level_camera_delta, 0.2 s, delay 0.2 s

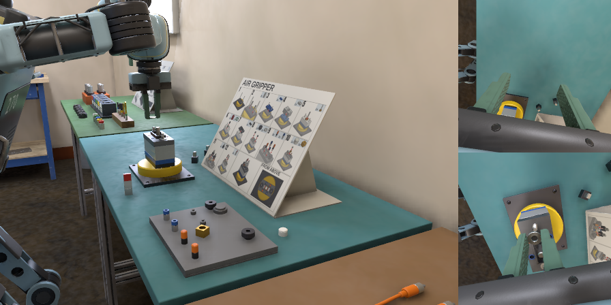R -226 211 1141, 0 100 1, 90 -1 43, 19. L -304 76 1415, 1 100 0, 90 0 43, 68. Base. Camera 381, 0 28 96, 100 1 0

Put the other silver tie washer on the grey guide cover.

R501503499500500500481 L500500500500500500500 B500500500
